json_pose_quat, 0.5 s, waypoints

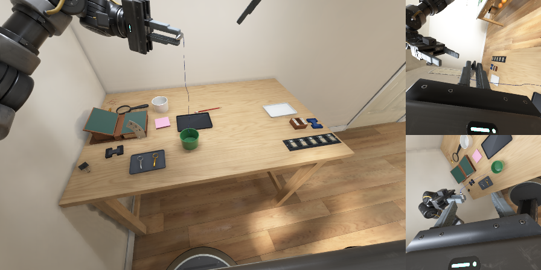R 587 -122 531, 18 56 -81, -28 -75 -59, 80. L 586 8 467, -33 -93 -17, 4 17 -99, 13. Base. Camera 130 -10 581, 68 -8 -73, -12 -99 0
{"right": {"position": [0.587, -0.122, 0.531], "rotation": [0.309, -0.935, 0.166, -0.043], "gripper": 0.080}, "left": {"position": [0.586, 0.008, 0.467], "rotation": [0.116, -0.122, -0.754, 0.634], "gripper": 0.013}, "base": [0.000, 0.000, 0.000]}

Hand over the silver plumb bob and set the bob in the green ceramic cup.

{"left": {"position": [0.584, 0.015, 0.468], "rotation": [0.116, -0.123, -0.754, 0.635], "gripper": 0.000}}
